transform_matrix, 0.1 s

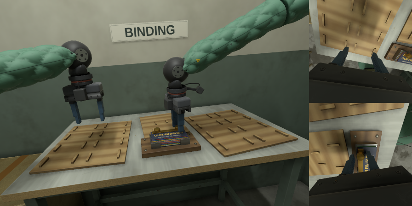R 642 -103 72, 0 -1 -100, -100 4 0, 36. L 724 196 141, 0 0 -100, -25 -97 0, 70. Camera 201 147 331, 89 -33 -30, -37 -93 -7
right matrix: -0.043 -0.999 0.003 0.642 -0.999 0.043 -0.007 -0.103 0.007 -0.004 -1.000 0.072; gripper: 0.036
left matrix: 0.968 -0.249 0.001 0.724 -0.249 -0.968 -0.004 0.196 0.002 0.004 -1.000 0.141; gripper: 0.070

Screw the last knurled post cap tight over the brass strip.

right matrix: -0.045 -0.999 0.005 0.642 -0.999 0.045 -0.007 -0.103 0.007 -0.005 -1.000 0.075
